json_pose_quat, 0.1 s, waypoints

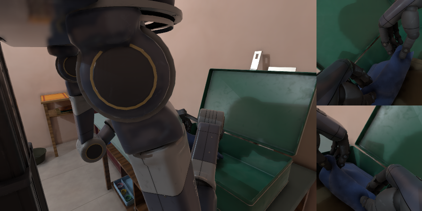R 490 0 104, 12 33 -94, 91 34 24, 2, tips 20 41 123, 19 59 126, 4 57 124, -13 52 122, -28 54 109. L 488 114 104, 19 -19 -96, -85 45 -26, 3, tips 15 -41 122, 21 -60 125, 5 -59 125, -12 -54 122, -27 -55 109. Base. Camera -12 -406 450, 54 79 -28, 82 -57 -3
{"right": {"position": [0.490, 0.000, 0.104], "rotation": [0.043, -0.548, -0.817, -0.175], "gripper": 0.002, "thumb": [0.020, 0.041, 0.123], "index": [0.019, 0.059, 0.126], "middle": [0.004, 0.057, 0.124], "ring": [-0.013, 0.052, 0.122], "little": [-0.028, 0.054, 0.109]}, "left": {"position": [0.488, 0.114, 0.104], "rotation": [0.035, -0.507, 0.851, -0.130], "gripper": 0.003, "thumb": [0.015, -0.041, 0.122], "index": [0.021, -0.060, 0.125], "middle": [0.005, -0.059, 0.125], "ring": [-0.012, -0.054, 0.122], "little": [-0.027, -0.055, 0.109]}, "base": [0.000, 0.000, 0.000]}

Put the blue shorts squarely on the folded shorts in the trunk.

{"right": {"position": [0.465, -0.001, 0.084], "rotation": [0.044, -0.548, -0.817, -0.173], "gripper": 0.000, "thumb": [0.019, 0.064, 0.111], "index": [0.020, 0.042, 0.119], "middle": [0.005, 0.050, 0.121], "ring": [-0.013, 0.053, 0.121]}, "left": {"position": [0.463, 0.113, 0.084], "rotation": [0.028, -0.509, 0.853, -0.114], "gripper": 0.000, "thumb": [0.018, -0.064, 0.112], "index": [0.020, -0.043, 0.119], "middle": [0.005, -0.050, 0.121], "ring": [-0.012, -0.053, 0.121]}, "base": [0.000, -0.001, 0.001]}
